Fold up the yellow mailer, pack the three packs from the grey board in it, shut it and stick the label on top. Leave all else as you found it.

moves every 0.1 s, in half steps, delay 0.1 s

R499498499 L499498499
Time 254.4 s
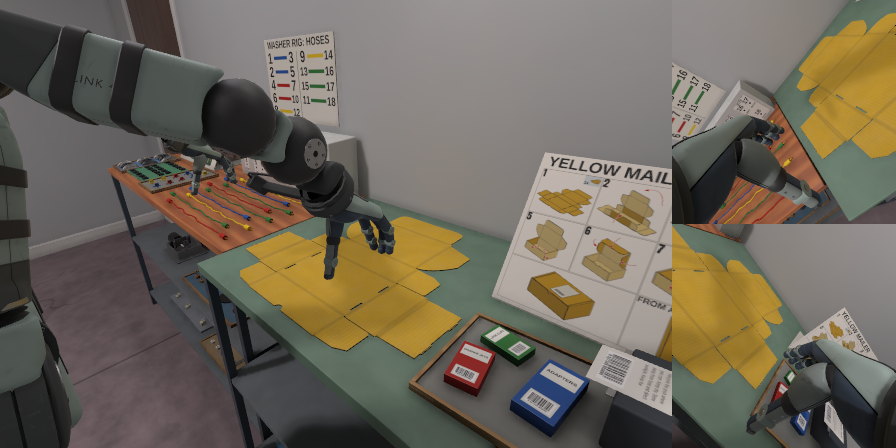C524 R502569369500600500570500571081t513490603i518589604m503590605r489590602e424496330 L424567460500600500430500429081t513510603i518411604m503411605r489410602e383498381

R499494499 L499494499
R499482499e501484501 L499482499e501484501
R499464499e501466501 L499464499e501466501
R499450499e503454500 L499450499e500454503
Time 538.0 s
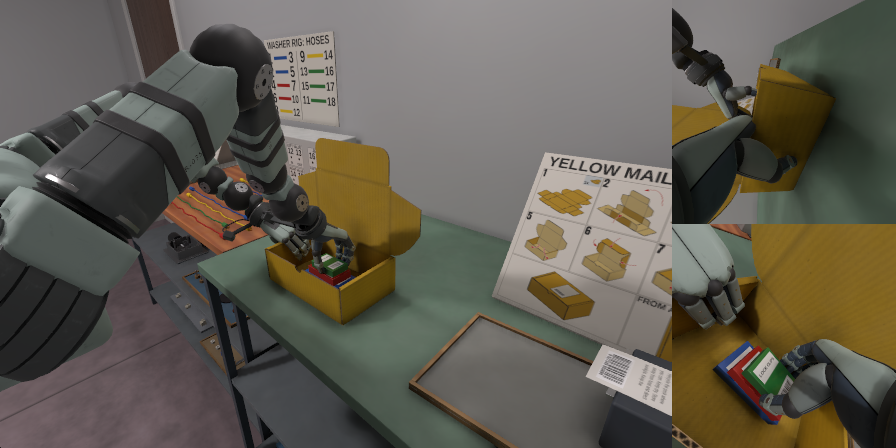C524 R489606428500600500572500570039t513513604i518565605m503565605r490565602e471505366 L469611451544588514435521573002t510466602i517451605m503450605r489448602e392521459

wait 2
Rt500511498i499494499m500497499r500498500
Rt500499500i500499500m500499500r500499500
Ri500501500m500501500r500501500
hold
Rt500501500i500501500m500502500r500502500
Rt500499500i500501500r500502500
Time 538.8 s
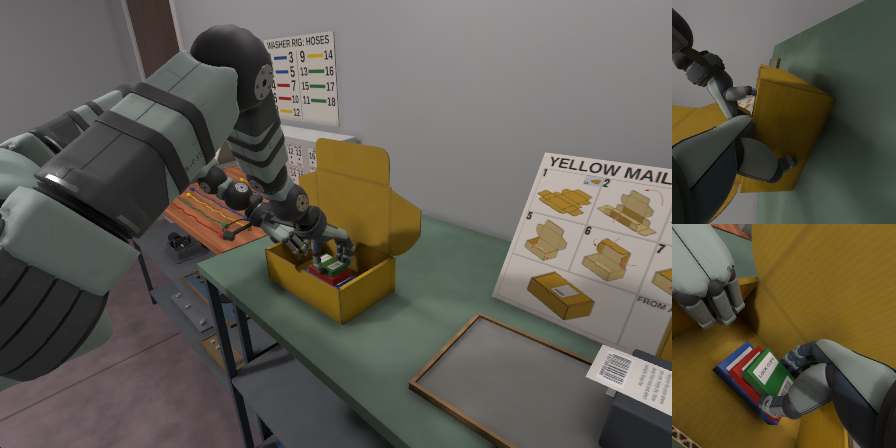C524 R489606428500600500572500570044t513510604i518567605m503567605r489567602e471505366 L469611451544588514435521573002t510466602i517451605m503450605r489448602e392521459

Rt500496500i500505500m500505500r500505500
R502500501t500492500i500509500m500508500r500508500
Rt500490500i500511500m500510500r500510500
Rt500490500i500511500m500511500r500511500
Rt500490500i500511500m500511500r500511500
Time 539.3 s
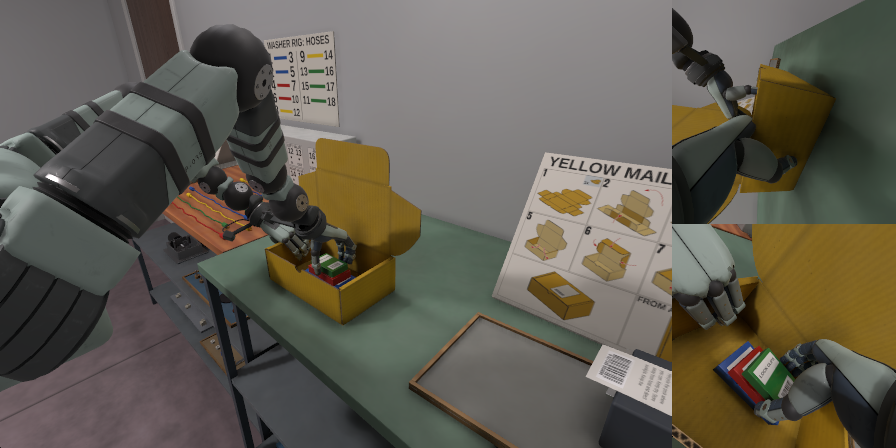C524 R489606428500600500572500570062t513502604i518577605m503576605r489576602e471505366 L469611451544588514435521573002t510466602i517451605m503450605r489448602e392521459

Rt500490499m500511500r500509500
Rt500492499i500507499m500508500r500508500
Rr500506500
hold
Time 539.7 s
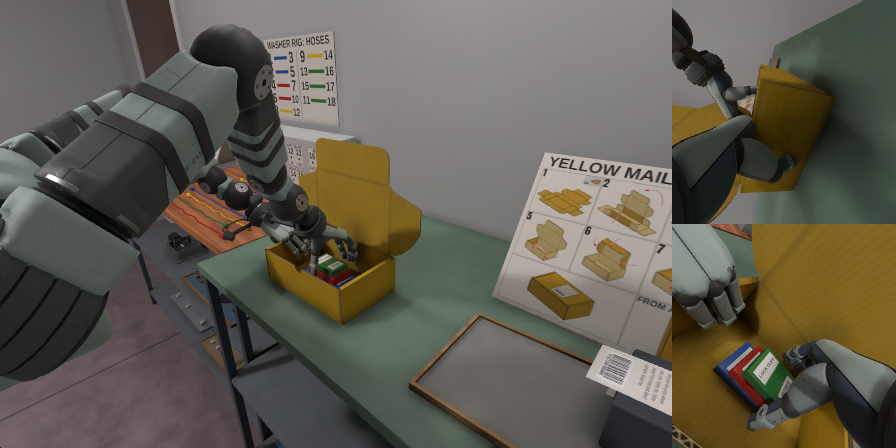C524 R489606428500600500572500570081t513490603i518588605m503589606r489589602e471505366 L469611451544588514435521573002t510466602i517451605m503450605r489448602e392521459

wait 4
R503500499
R503476499
R502438501
R499406495503500502500
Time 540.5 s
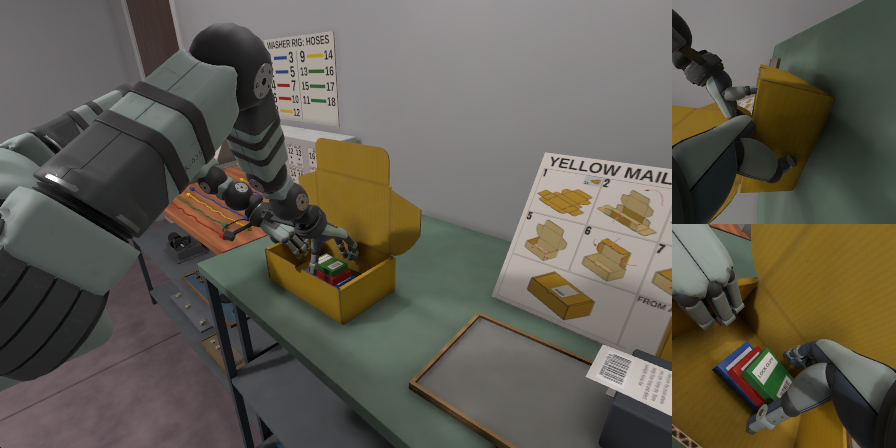C524 R489602428500600500572500570081t513489603i518588605m503589605r489590602e470501364 L469611451544589514435521573002t510466602i517451605m503450605r489448602e392520459

R495392485511500504500
R492390479518500506500
R489390475520500505500
R491392480520500505500
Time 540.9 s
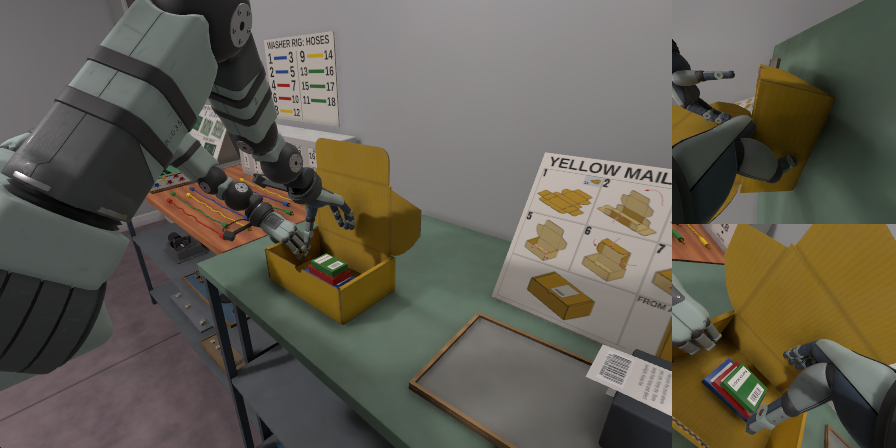C524 R488583426498600507572496570081t513489603i518588605m503589605r489590602e469489353 L469611451544588514435521573002t510466602i517451605m503450605r489448602e392521459

R495392497519500507500
R499392518518498506500
R502394536518498506500
R505400550517498503500
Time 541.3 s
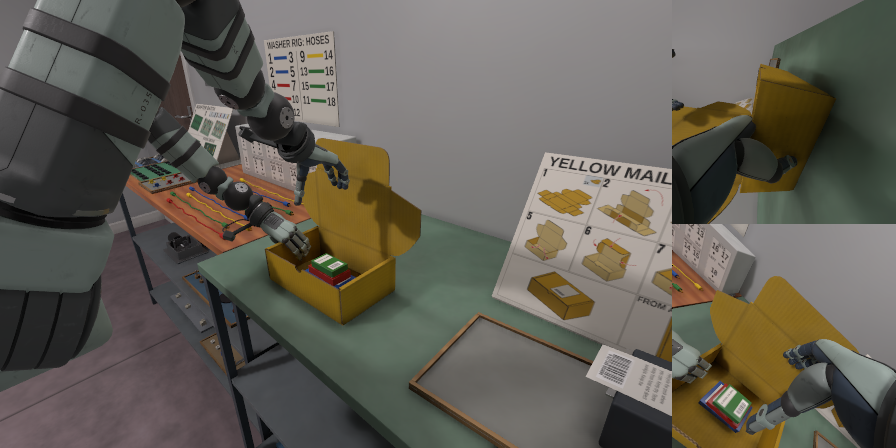C524 R486560425495598521572489569081t513489603i518588605m503589605r489590602e467480338 L469611451544588514435521573002t510466602i517451605m503450605r489448602e392521459

R509406559519498504500
R520420563519498504500
R537444564516498505500
R555468568511498502500
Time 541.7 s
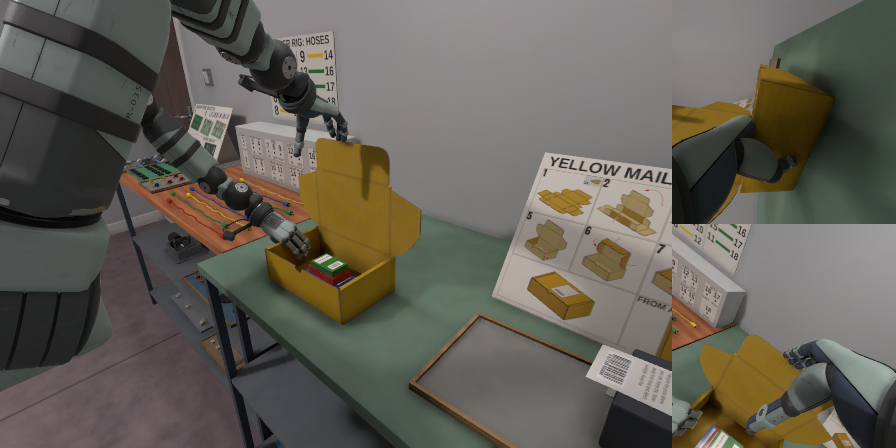C524 R488540437492594533571482568081t513489603i518588605m503589605r489590602e466479337 L469611451544588514435521573002t510466602i517451605m503450605r489448602e392521459

R571486572
R562514560502500501500
R534552532
R514580508
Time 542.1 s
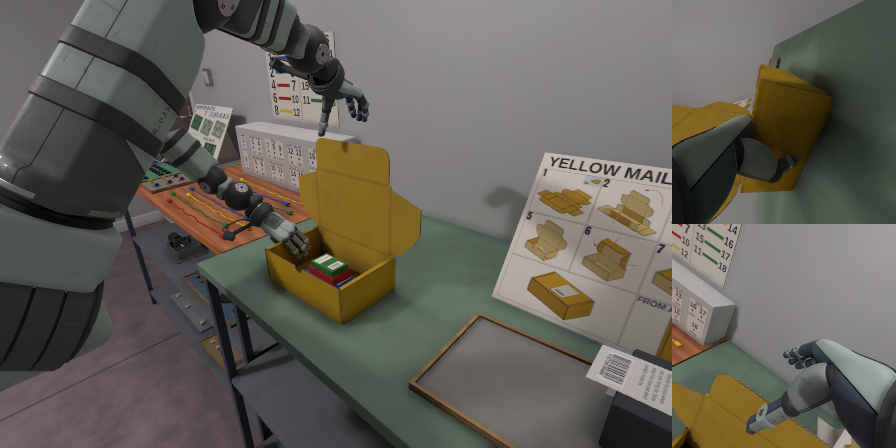C524 R499536451490592537571480568081t513489603i518588605m503589605r489590602e470486347 L469611451544589514435521573002t510466602i517451605m503450605r489448602e392521459

R503588499
R495580492504500498500
R482562483507500492500
R471544471513500487500e509492482
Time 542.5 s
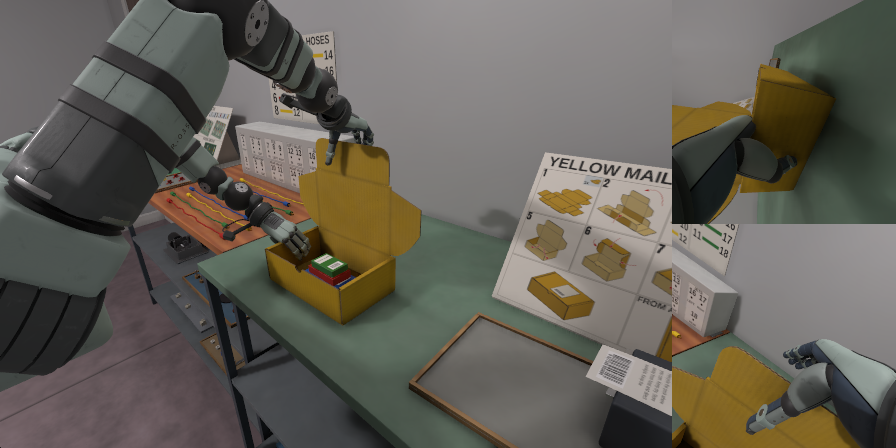C524 R500554451491592539571478567081t513490603i518588605m503589605r489590602e475491350 L469611451544589514435521573002t510466602i517451605m503450605r489448602e392520459

R463532464518500481500e502488480
R468530467523500477500
R479536481525500473500
R492542493525500473500
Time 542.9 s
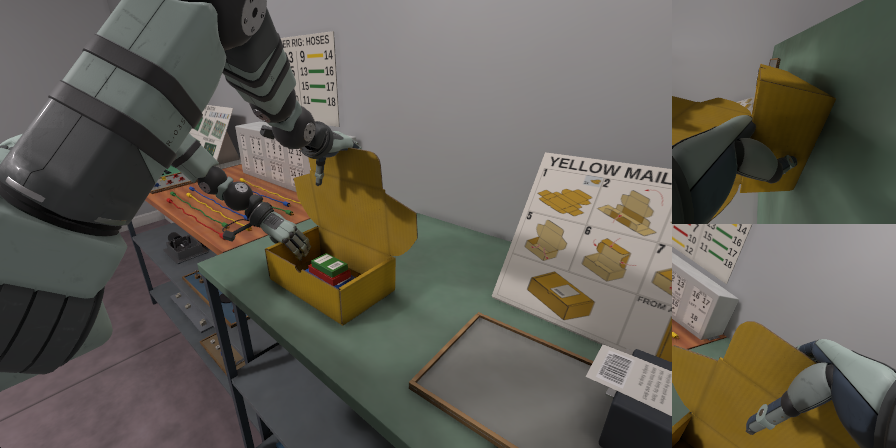C524 R493558444505585552565457563081t513489603i518588605m503589605r489590602e474488347 L469611451544588515435521573003t510465602i517451605m503450605r489448602e392521459

R498548499527500474500 L495538501
R503552502526498476500
R507546509529498475500 L495540501
R508534510531498474500 L495540501
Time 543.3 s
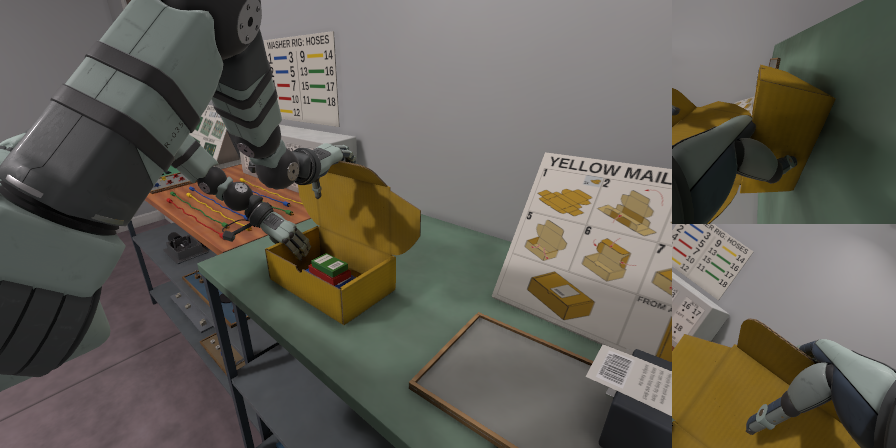C524 R492562443520574564555437555081t513489603i518588605m503589605r489590602e473492352 L469611451544588515435521573002t510466602i517451605m503450605r489448602e392521459

R508534510531500472500
R513536513531500472500 L495538501
R521540519531500472500
R527548525526498476500
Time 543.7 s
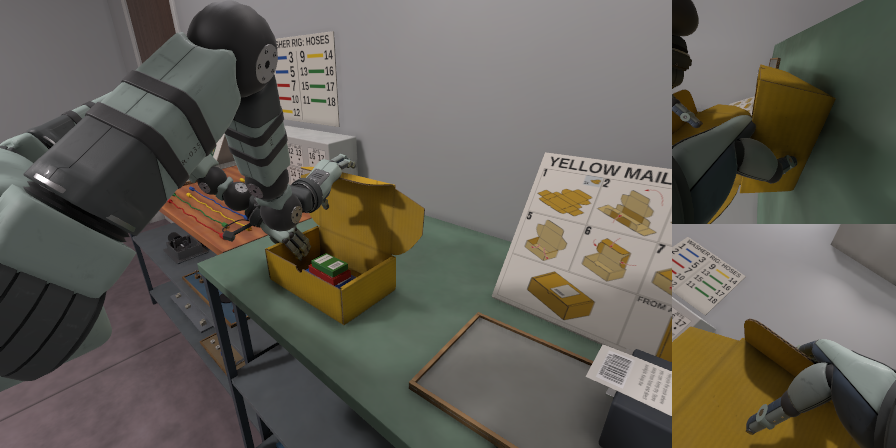C524 R494567445533553578541417539081t513489603i518588605m503589605r489590602e473502362 L469611451544588515435521573002t510466602i517451605m503450605r489448602e392521459

R533556531518498481500
R529548529513498487500
R516534516
Ri499495502m501496501r500496501
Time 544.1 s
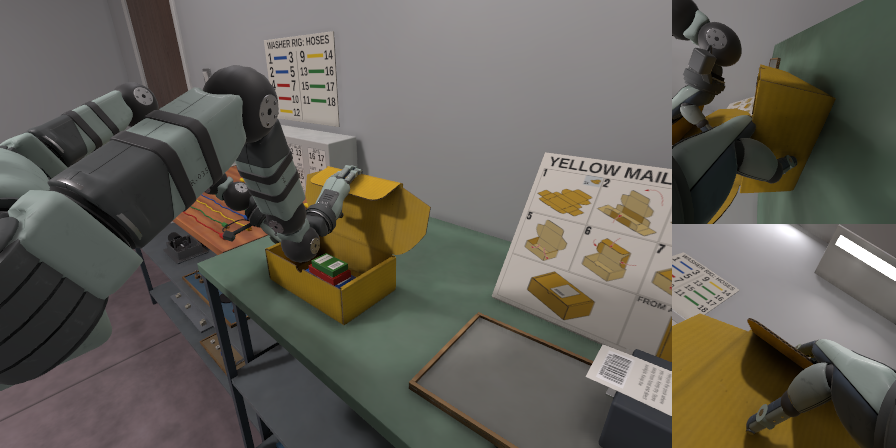C524 R500575451540534585526407525081t513489603i518594602m503594604r489595601e470518373 L469611451544588515435521573002t510466602i517451605m503450605r489448602e392521459

R502520504r500494502
Ri499492503m501493501r500493502
Ri499491503r500492502
Rm500492501r500491502
R493514496491500511500t500503501i500494502m500495501r500495502
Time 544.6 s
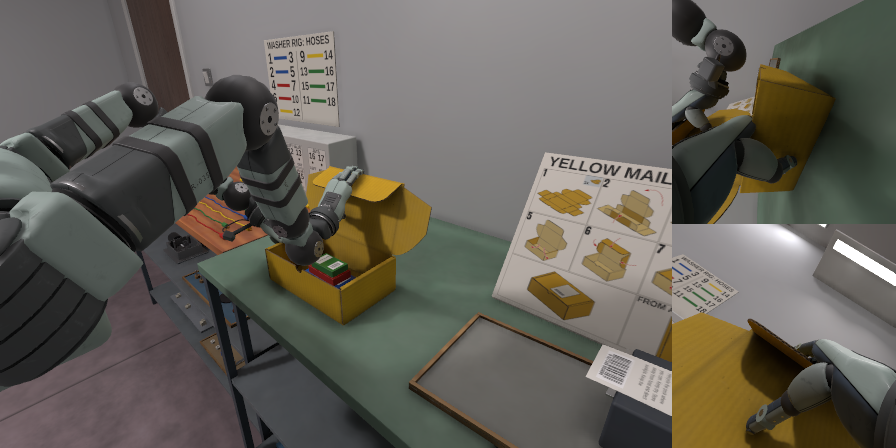C524 R500575451540534585526407525081t513489603i518594602m503594604r489594601e470518373 L469611451544588515435521573002t510466602i517451605m503450605r489448602e392521459

R477508480481500521500t500507501i500495502m500496501
R466498468473500530500t500506501i500490503
R461490463471500534500t500510503i499486505m500492502
R461482463469500533500t500516503i499481506m500490502r500492502
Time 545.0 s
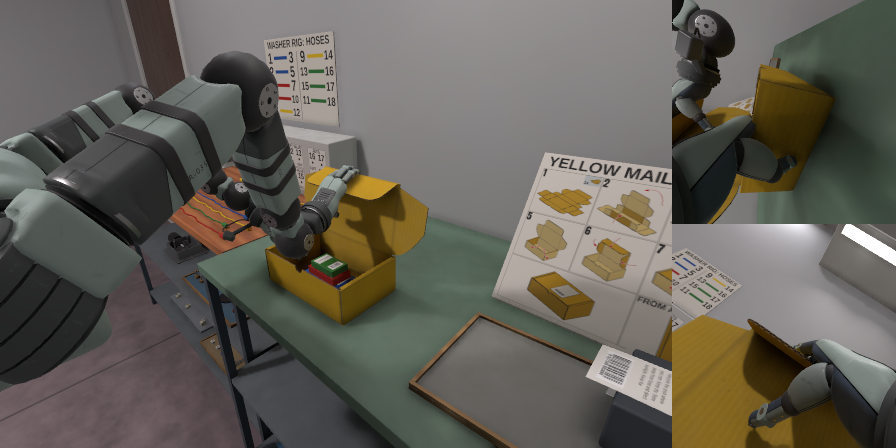C524 R495572445535549580538414535081t513496604i518594602m503594604r489595601e474506365 L469611451544588514435521573002t510465602i517451605m503450605r489448602e392521459

R459474464469500533500t500522502i499479505m500489502r500492502
R453460458470498531500e558468411
R447444452475498527500r500497501e534466423
R458444454477498526500t500505499i500491500m500497500r500498500e516464430
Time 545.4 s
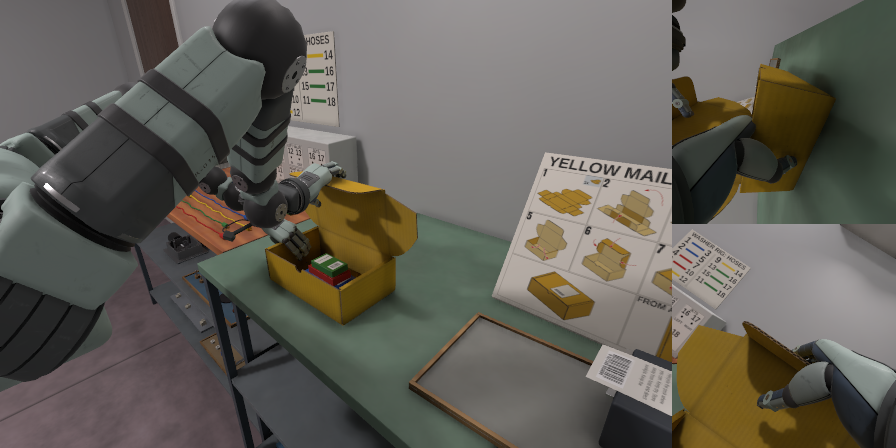C524 R485565436522569569553433551051t513516607i518576607m503583606r490587603e484498347 L469612451544589514435521573002t510466602i517451605m503450605r489448602e392521459

R481464465481494528500t500498499i500497500r500499500e523476425
R514492469483490532500t500492498i500498499m500486499r500486500e547502409
R542514460487484534500t500488498i500501498m500491499r500489500
R562528446490482533500t500487499i500504498m500497499r500495499
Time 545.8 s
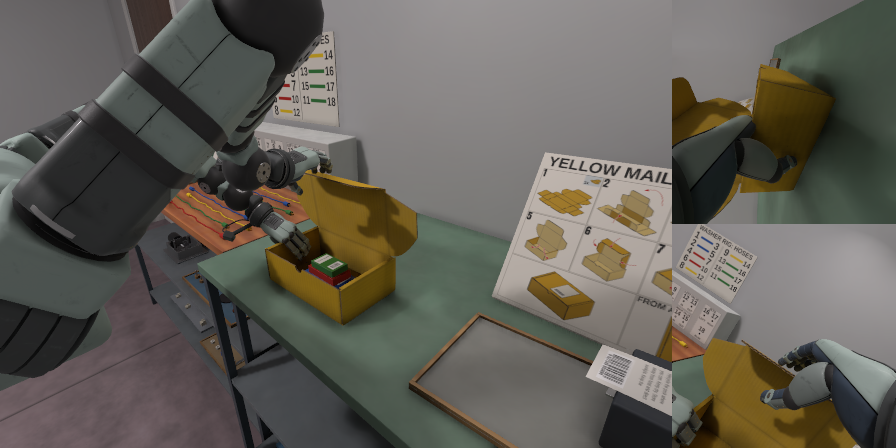C524 R482559428504580560562451561047t513514606i518572607m503575606r490579603e493497329 L469612451544588514435521573002t510465602i517451605m503450605r489448602e392521459

R575536433492482533500t500487500i500508499m500506500r500504499
R581542427492484530500t500489500i500508500m500508500r499505499
R585546427490486529500r498503500
R587546428490486529500
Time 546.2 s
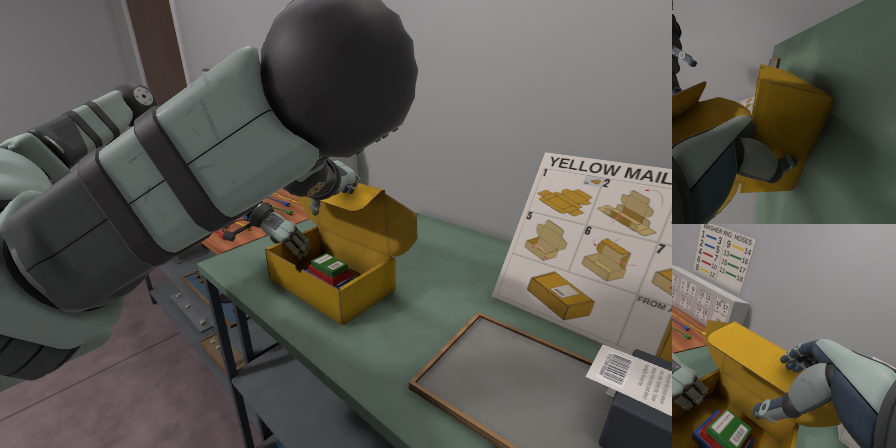C524 R495565414480582554562468571068t513499605i518579605m503579605r492582601e502510303 L469611451544588515435521573002t510466602i517451605m503450605r489448602e392521459

R587546428490486529500r497500501
R586544430492486530500
R587540433491486532500r499499500
R579534442489486533500r500499500 L493538503
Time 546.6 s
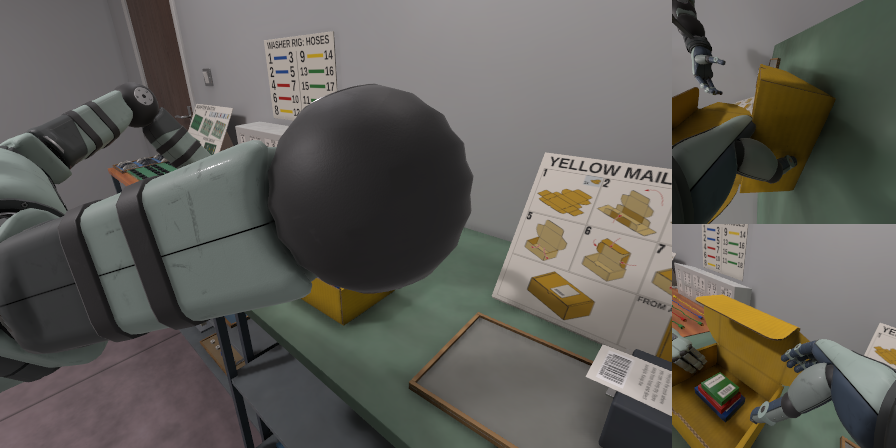C524 R512573399458578546559485579071t513497605i518580606m503581605r489583602e503520291 L469612451544589514435521573002t510466602i517451605m503450605r489448602e392521459

R566526455489484533500r501499500
R558518481496490530500
R558510511505506526500
R565506539510518522500
